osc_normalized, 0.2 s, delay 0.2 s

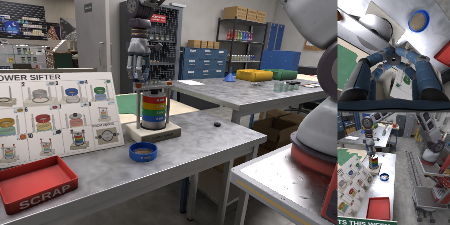R 869 138 253, 0 0 -100, -62 79 0, 5, tips 20 -9 145, 18 11 145, -18 12 145, -18 -12 145. Base. Camera 115 541 382, 77 -57 -29, -58 -81 6

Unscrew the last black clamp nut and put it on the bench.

[0.000, 0.000, 0.000, -0.002, 0.000, 0.513, 1.00, 0.000, 0.000, 0.000, 0.000, 0.000, 0.000, 0.000, 0.000, 0.000, 0.000, 0.000, 0.000, 0.000, 0.000, 0.000]
